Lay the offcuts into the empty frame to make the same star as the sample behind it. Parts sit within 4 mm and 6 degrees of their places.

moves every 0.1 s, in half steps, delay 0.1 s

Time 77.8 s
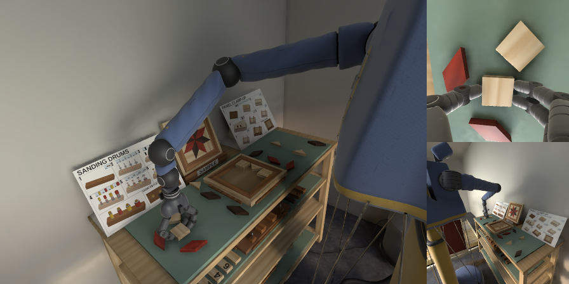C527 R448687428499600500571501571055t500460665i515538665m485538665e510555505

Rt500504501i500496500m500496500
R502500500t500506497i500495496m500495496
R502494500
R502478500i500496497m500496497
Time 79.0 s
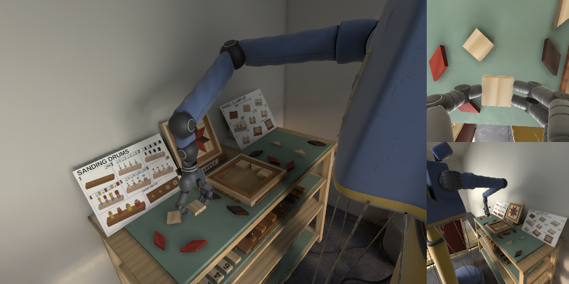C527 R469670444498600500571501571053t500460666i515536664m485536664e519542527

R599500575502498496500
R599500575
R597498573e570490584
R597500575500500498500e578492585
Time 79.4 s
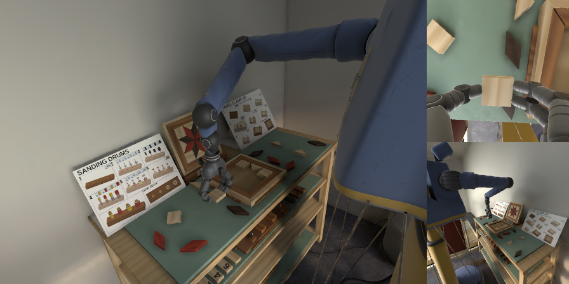C527 R489671460499600501570500571053t500460666i515536664m485536664e533541545

R599500575e582494581
R599500575e590498582
R597502573e591498576
R591510568e589500568
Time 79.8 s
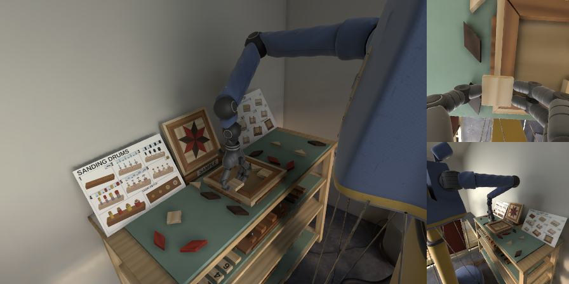C527 R510671477499600500570501571053t500460666i515536664m485536664e550539563

R580518561
R563524548
R545526532
R526522516
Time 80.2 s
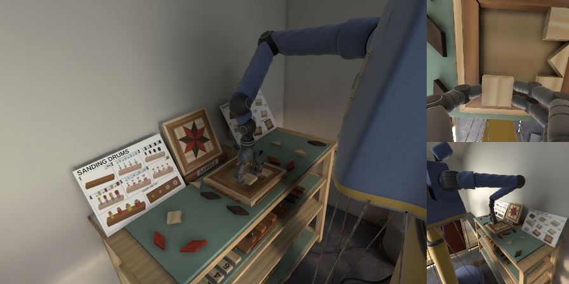C527 R525675489499600500570500571053t500460666i515536664m485536664e567540574

R511514505
R502506500
hold
hold
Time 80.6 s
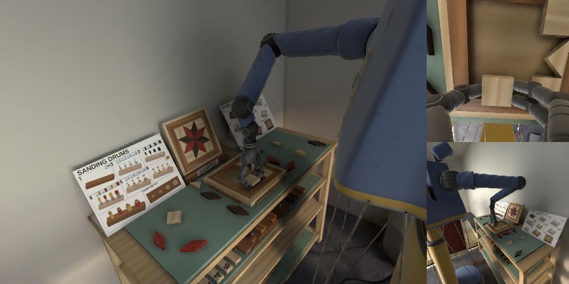C527 R527679491500600500570500571053t500460666i515536664m485536664e570543576

hold
R502510498500498500500
R502524498
R502528498
R504520496t500505498i500498500m500498500
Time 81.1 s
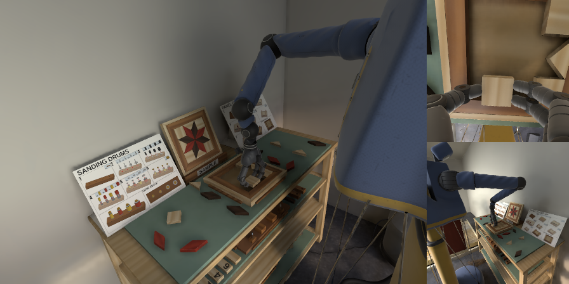C527 R527681491500600500569500572053t500460666i515536664m485536664e570545576

Rt500502500i500499500m500499500
R502496496498500502500t500499501i500501501m500501501e511494507
R502486496489500511500t500498503i500502503m500502503e549482530
R502478496478500522500t500496506i500502505m500502505e608490556
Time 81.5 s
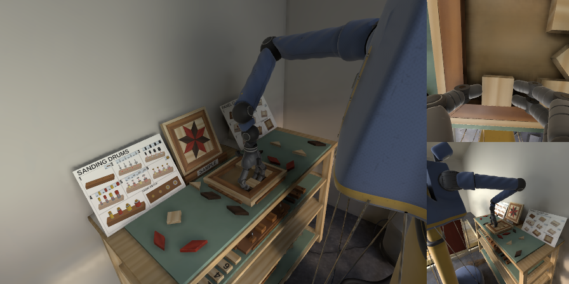C527 R527684491499600500569501572055t500460666i515537664m485537664e571547576

R497478492478500524500i500502505m500502505e611506552
R490486483487500513500t500500501i500502504m500502504e552510523
R480494474494500505500t500502498e498508496
R473498468
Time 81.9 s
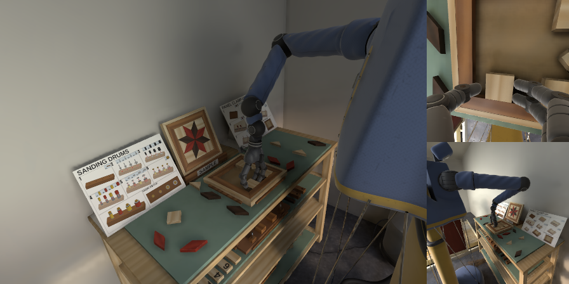C527 R527680489487598488568518571062t500456672i515541670m485541670e585546583

R477500472t500499499
R486498479t500499500
R495496486
R499496492
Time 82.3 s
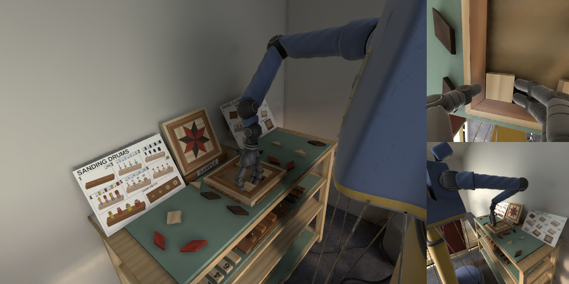C527 R522681484487598487568519571062t500457670i515541671m485541671e579547581

R502498498
R504498502
R504498502
R504498500
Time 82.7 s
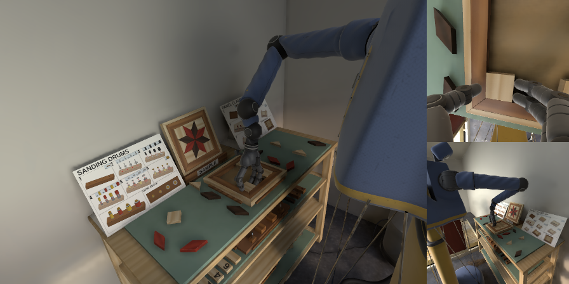C527 R522681484486598487568519571062t500457670i515541671m485541671e580547581

hold
hold
hold
R500484498
R498472496i500501500m500501500
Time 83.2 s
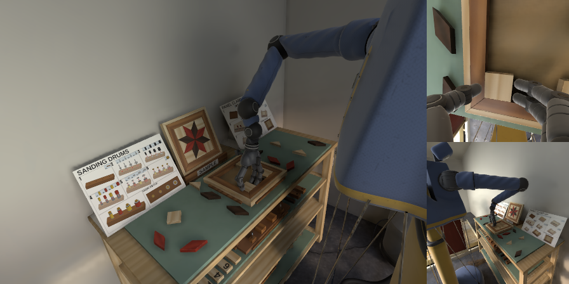C527 R522681484486598487568519571062t500457670i515541671m485541671e580547581

R483460490500504500500
R462456479502510496500
R431466468503516492500e418470457
R406480456507522489500e387484434
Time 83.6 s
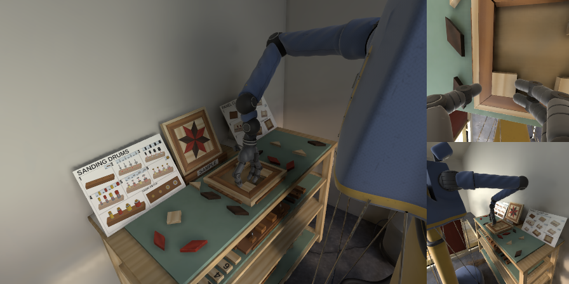C527 R519674483486598487570519568063t500457670i515542671m485542671e576543580

R393490450511526487500e378506419
R393496448513526485500
R391496450513526487500
R389496448511528489500
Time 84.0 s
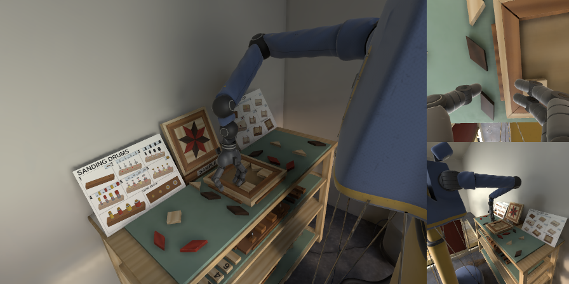C527 R498671474494600495583508556063t500457670i515542671m485542671e552542564

R387496446507528493500
R385496446504528500500
R385498448502528502500e434512418
R385500448502528502500e438512415
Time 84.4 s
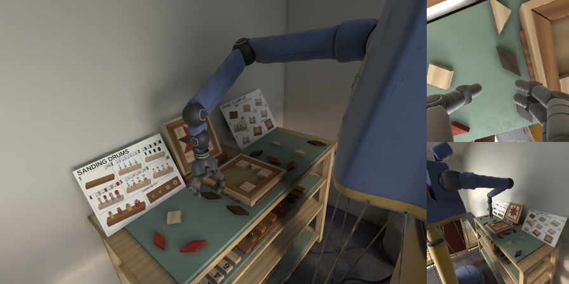C527 R474671463500600500593500538063t500457670i515542671m485542671e532543544

R389504448500526502500e442520413
R397510451500526504500e450524418
R414516460500522504500
R433518468500516504500
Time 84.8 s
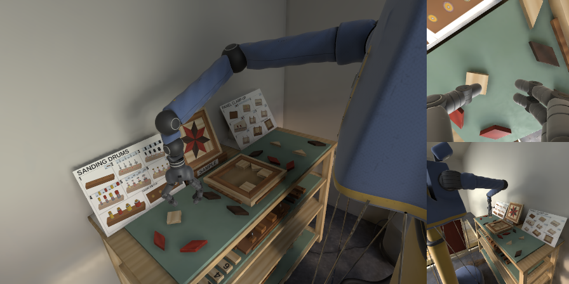C527 R451672453501600500598499519063t500457670i515542671m485542671e519546526

R458514480500510504500
R479510490
R494506497
hold
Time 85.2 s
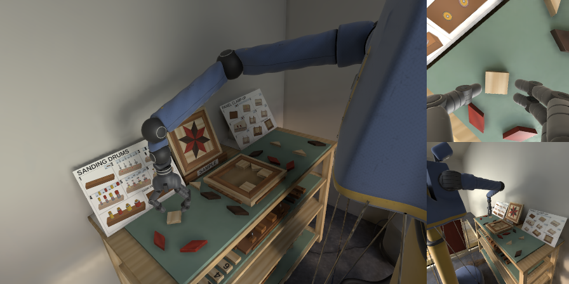C527 R440676448500600500599500510063t500457670i515542671m485542671e515550517

hold
hold
R500514498
R500530498
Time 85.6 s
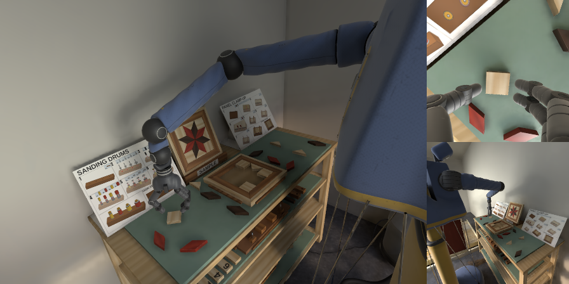C527 R440676448499600500599501510063t500457670i515542671m485542671e515550517

R502540496
R502538498
R502528498
R502514500t500502498i500495494m500495494
